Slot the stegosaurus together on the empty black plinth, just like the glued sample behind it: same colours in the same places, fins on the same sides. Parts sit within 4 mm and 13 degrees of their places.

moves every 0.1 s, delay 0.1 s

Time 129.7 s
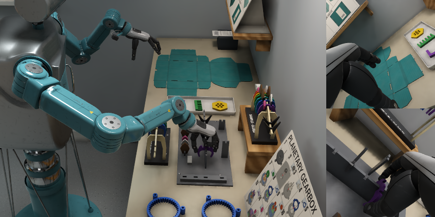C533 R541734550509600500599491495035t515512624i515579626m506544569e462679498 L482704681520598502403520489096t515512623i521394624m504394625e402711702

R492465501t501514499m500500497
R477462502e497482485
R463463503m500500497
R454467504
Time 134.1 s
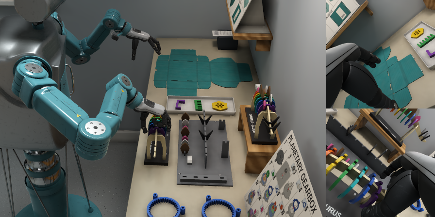C533 R497712555510599500599490496042t515507625i515585625m506544574e454673484 L482704681520598502403520489096t515512623i521394624m504394625e402711702

R522466494504500501500t500511500i501488500m500500501
R536487489510501502500t500510500i500488500
R546506485514502503500t500509500i500495500
R550518485515503503500t500508500i500496500
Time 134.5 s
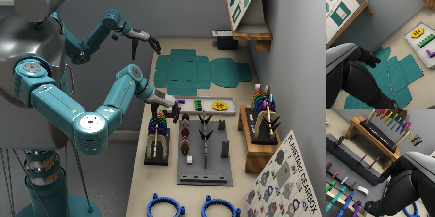C533 R510707552508599512600493494025t515518625i515573625m506544574e451669481 L482704681520598502403520489096t515512623i521394624m504394625e402711702

R546527487513502502500t500500499i500497500
R537539489509501501500t500504499i500491499m500500498
R524548493505501500500t500499500i499500500m499500500e499517504
R511554497t500506499i500497499m500500499e498519505
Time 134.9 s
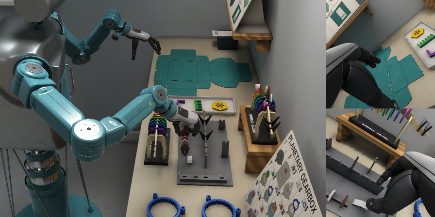C533 R525722547506597525599497491018t515522624i515567625m506544573e450675481 L482704681520598502403520489096t515512623i521394624m504394625e402711702

R503550499t500500501i500503500m500500501e497519505
R499538500t500502500i500498500
R499523500t500500501i500502501
hold
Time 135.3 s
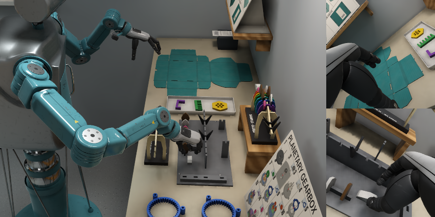C533 R526738547506597525599496490017t515523624i515568625m506543574e450681483 L482704681520598502403520489096t515512623i521394624m504394625e402711702

hold
hold
hold
R500506500
R500513500
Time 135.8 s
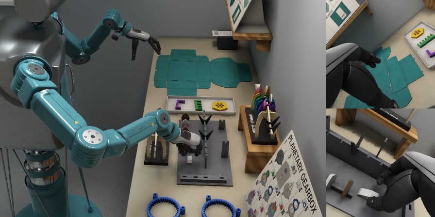C533 R526739547506597525599496490018t515524625i516570626m506543574e450682483 L482704681520598502403520489096t515512623i521394624m504394625e402711702

R499516501
R500514500
R500509500
hold
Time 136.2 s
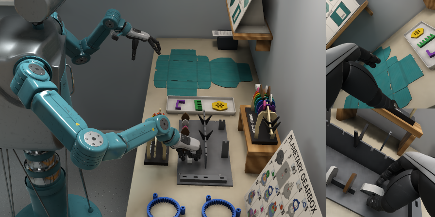C533 R526744547506597525599496490018t515524625i516570626m506543574e449684484 L482704681520598502403520489096t515512623i521394624m504394625e402711702

hold
Rt500505500i500497500
Rt500510500i500491500
Rt500505500i500494500
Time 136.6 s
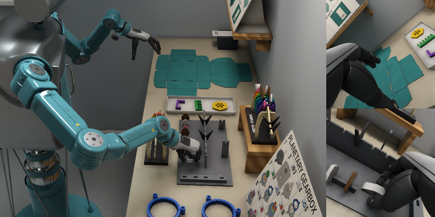C533 R526745547506597525599496490012t515528625i516567626m506543574e449685485 L482704681520598502403520489096t515512623i521394624m504394625e402711702

Rt500506498i500494498m500500499
Rt500503500i500497500m500500501
Rt500504500i500496500m500500501
Rt500499500i500501500
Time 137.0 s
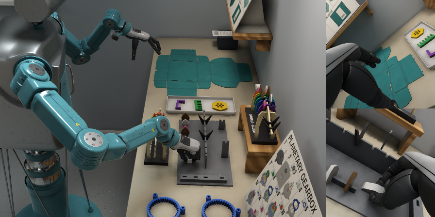C533 R526744547506597525599496490004t515533625i516561626m506543575e449685484 L482704681520598502403520489096t515512623i521394624m504394625e402711702

Rt500504498i500496498m500500498
Rt500509497i501492497m500500497
Rt501510497i502491497m500500497
Rt501510497i502491497m500500497
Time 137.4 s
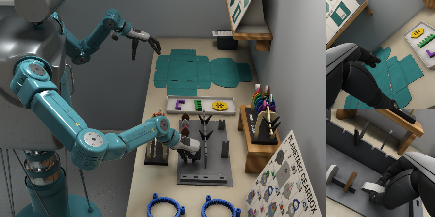C533 R526745547506597525599496490003t515534624i516560625m506544572e449685484 L482704681520598502403520489096t515512623i521394624m504394625e402711702

Ri501491497m500500497
Rm500500497
Rm500500497
hold
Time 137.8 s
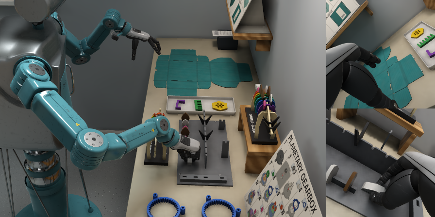C533 R526745547506597525599496490003t515534624i516560624m506544568e449685484 L482704681520598502403520489096t515512623i521394624m504394625e402711702

Rm500500497
R500497500
R500491500m500500497
R500482500
R500474500m500501497
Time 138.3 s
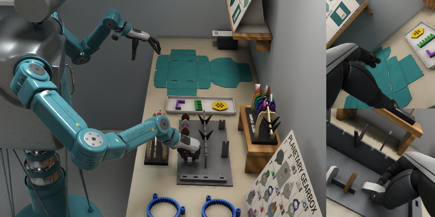C533 R526742547506597525599496490003t515534624i516560624m507544565e449683484 L482704681520598502403520489096t515512623i521394624m504394625e402711702

R498467506501500502500
R493465517502500504500e509485502
R487469530503500507500e513488509
R482478541504500510500e517494517
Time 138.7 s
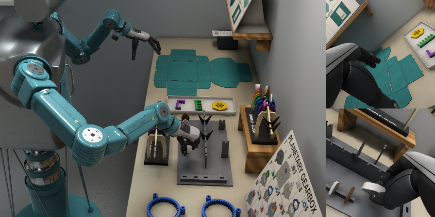C533 R523727554501596528599502490003t515534624i516560624m507545563e453678485 L482704681520598502403520489096t515512623i521394624m504394625e402711702

R479485547505500511500e518499523
R478488549505500511500e518501526
R478487549505500511500e518500529
R479487549505500511500e518500531
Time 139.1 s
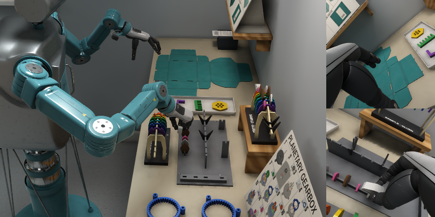C533 R514721575487593535598518491003t515534624i516560624m507545563e461678495 L482704681520598502403520489096t515512623i521394624m504394625e402711702

R479487549505500511500e516500532
R479487549506500511500e515500534
R479491546505500511500
R481497543505500511500
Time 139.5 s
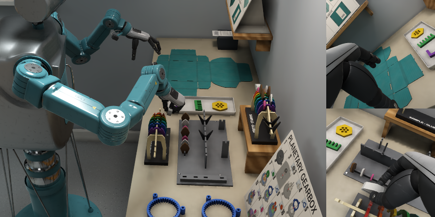C533 R506716593474587542594532492003t515534624i516560624m507545563e467678509 L482704681520598502403520489096t515512623i521394624m504394625e402711702

R486505533504500508500
R492514518
R496515506
R499509501
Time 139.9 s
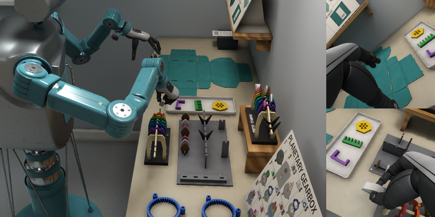C533 R501719605466583545591541494003t515534624i516560624m507545563e468681516 L482704681520598502403520489096t515512623i521394624m504394625e402711702

hold
hold
hold
R500504500501500501500
R500508500
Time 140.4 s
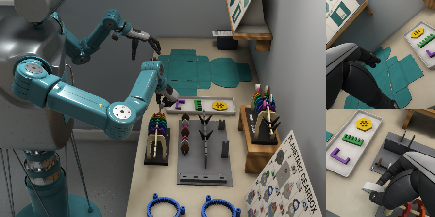C533 R501721605466583545591540494003t515534624i516560624m507545563e468682516 L482704681520598502403520489096t515512623i521394624m504394625e402711702

R500508500501500501500
R500505500
R499502500
R499501501
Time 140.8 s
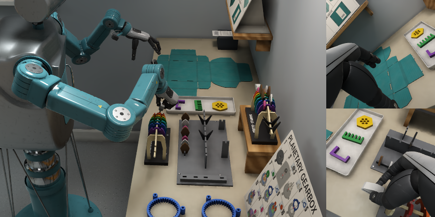C533 R501723605465582546591542495003t515534624i516560624m507545563e467683516 L482704681520598502403520489096t515512623i521394624m504394625e402711702

R498500501
R497500502
R497500501498500497500
R497500501497500493500
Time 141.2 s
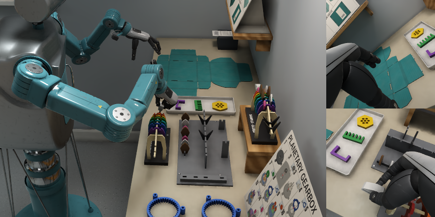C533 R500724605466582546591541494003t515534624i516560624m507545563e467683516 L482704681520598502403520489096t515512623i521394624m504394625e402711702

R497499502495500489500
R496499502493500485500
R496499502492500483500e503494507
R495500502492500482500e503495508
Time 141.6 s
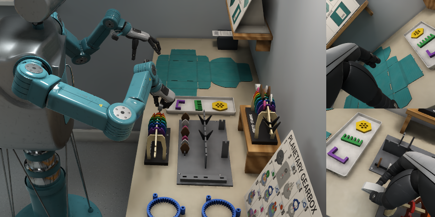C533 R499724606481590539597524491003t515534624i516560624m507545563e468682518 L482704681520598502403520489096t515512623i521394624m504394625e402711702

R496501502492500482500
R496503502492500484500
R498504502495500490500
R499506500498500496500
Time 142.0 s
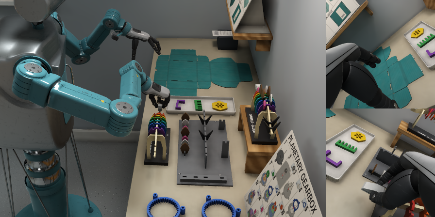C533 R498725606504596527599498490003t515534624i516560624m507545563e469682522 L482704681520598502403520489096t515512623i521394624m504394625e402711702

R500505499
hold
hold
hold
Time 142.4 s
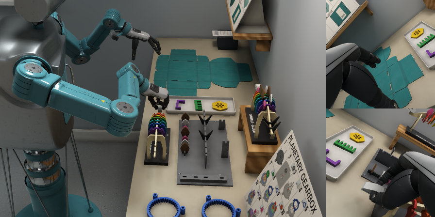C533 R498726606505596527599498490003t515534624i516560624m507545563e469683522 L482704681520598502403520489096t515512623i521394624m504394625e402711702

Rt501505499i501495499
Rt501500500i500499500
Rt500499500i500501500
Rt500498500i500502500
Rt500498500i500502500
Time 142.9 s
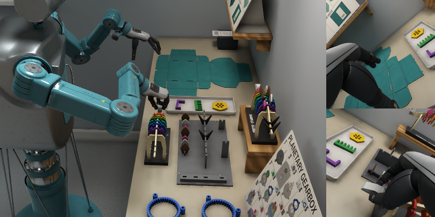C533 R498726606505596527599498490006t516532624i516562625m507545563e469683522 L482704681520598502403520489096t515512623i521394624m504394625e402711702

Rt500497500i500503500
Rt500497500m500500501
Rt500497500i500502500m500499505
Rt500497500i500502500m500498507
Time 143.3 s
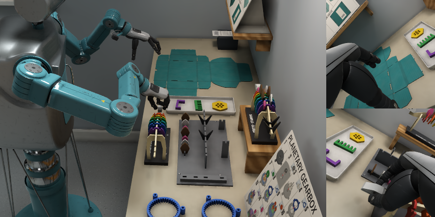C533 R498726606505596527599498490011t515528624i516565625m507544566e469683522 L482704681520598502403520489096t515512623i521394624m504394625e402711702

Rm500499507
R500495500i500502500
R500485500m500501504
R505475497500499499500t500504500i500497500m500500504
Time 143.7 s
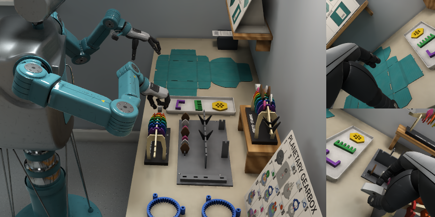C533 R498722606505596527599498490013t515527624i516567625m507544572e469682522 L482704681520598502403520489096t515512623i521394624m504394625e402711702

R513469490499497499500i500497500e505479490
R518472486496491496500
R517484486493481493500t500502500i500497500
R519496485491475491500i500498500m499500499
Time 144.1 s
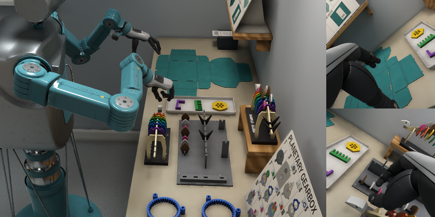C533 R504713601507597522600492505007t515531624i516564625m507543574e470674516 L482704681520598502403520489096t515512623i521394624m504394625e402711702

R524503481490473490500i499500500m499500500
R529505478490472489500i499500500
R530506476491472489500t500505499i500495499m500500499e493487473
R530506476491472489500t500499500i500501500m500501500
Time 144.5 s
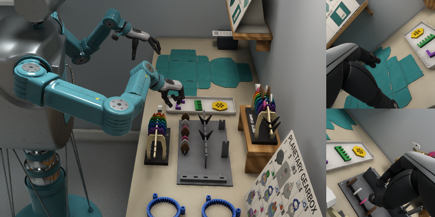C533 R517715590516598511585481549003t516533624i516561625m506543574e467669504 L482704681520598502403520489096t515512623i521394624m504394625e402711702

R530506476490472489500t500504499i501497499m500500499
R529506477490472489500t500498501i500501501m500500501
R529506476490472489500t500502500i500498500
R528506477491474490500t500505499i500495499m500500498e500481497
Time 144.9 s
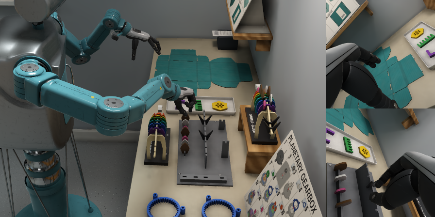C533 R530718580527596505555480581003t516534624i516561625m506543574e465664498 L482704681520598502403520489096t515512623i521394624m504394625e402711702

R526505480492477491500t500499500i499500500m500501500
R524503482492479491500m500500501
R523504481492478491500e501516504
R524505480492477491500e501527507
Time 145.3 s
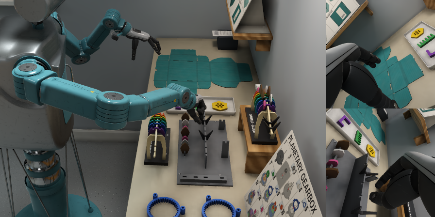C533 R539719572536593504529484594004t515533624i515561625m506543574e466663499 L482704681520598502403520489096t515512623i521394624m504394625e402711702

R520508483493480492500i500501500e502525510
R513509489495486495500
R506508495497493497500
hold
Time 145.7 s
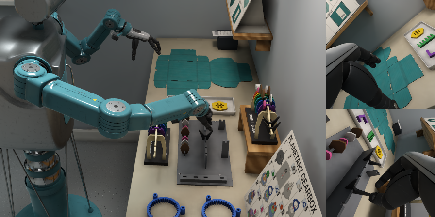C533 R545722567542590506508490599005t515532624i516562625m506543575e466670502 L482704681520598502403520489096t515512623i521394624m504394625e402711702

R500501500500499499500
hold
hold
R500506500
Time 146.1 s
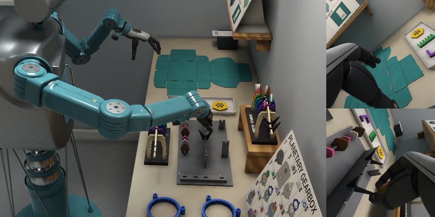C533 R545722567543590506507490599005t515532624i516562625m506543575e466671502 L482704681520598502403520489096t515512623i521394624m504394625e402711702

R500512500
R500516500
R500515500
R500509500
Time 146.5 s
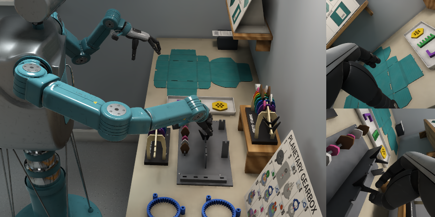C533 R545729567543590506507490599005t515532624i516562625m506543575e466674504 L482704681520598502403520489096t515512623i521394624m504394625e402711702

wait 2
Rt500502500i500499500
Rt500504500i500496500
hold
Rt499504500i500496500
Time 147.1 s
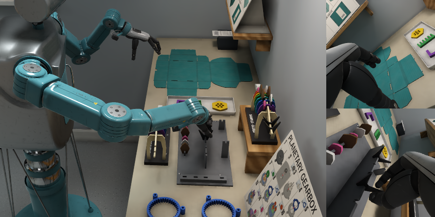C533 R545729567543590506507490599002t515535624i516559625m506543575e466674504 L482704681520598502403520489096t515512623i521394624m504394625e402711702

Rt500503500i501496500
Rt500503500i501496500
Rt500503500i500496500
Rt500500499i500499500
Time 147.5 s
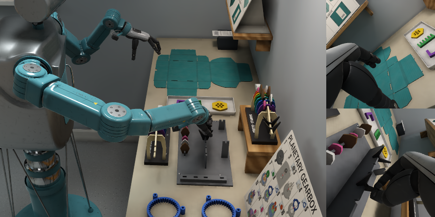C533 R545729567543590506507490599000t515538624i516556626m506543575e466674504 L482704681520598502403520489096t515512623i521394624m504394625e402711702

Rt500504498i500496498m500500499
Rt501508497i501492496m500500497
R500499500t501510497i502491496
R500494500m500500497
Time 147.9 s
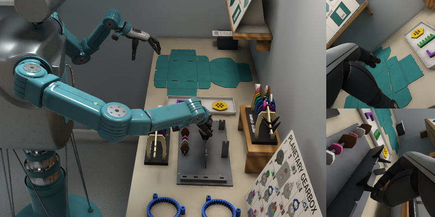C533 R545729567543590506507490599000t515539623i516554625m506543572e466674504 L482704681520598502403520489096t515512623i521394624m504394625e402711702

R499487499m500500497
R496479496m500500497
R491473492m500500497
R478474482e487481468
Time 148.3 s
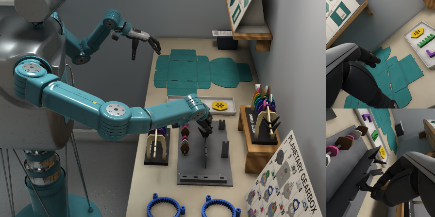C533 R544722566543590506507490599000t515539623i517554625m506544569e465670499 L482704681520598502403520489096t515512623i521394624m504394625e402711702

R464479472m500500497
R457483466
R456484465m500500497
R457484465
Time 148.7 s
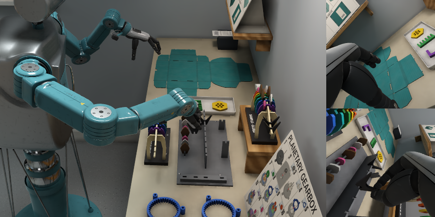C533 R529713555543590506507490599000t515539624i517554625m506544566e453664481 L482704681520598502403520489096t515512623i521394624m504394625e402711702

R457483465m500501497
R457483465
R457485466500500501500
R459498468
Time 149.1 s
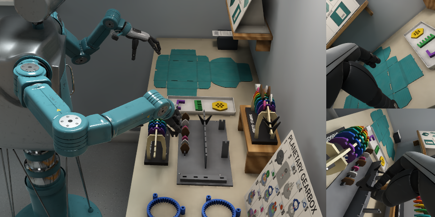C533 R511706541543590506507490599000t515539624i517554625m506545563e434660466 L482704681520598502403520489096t515512623i521394624m504394625e402711702

R465512472
R478522482
R491523493
R499515499
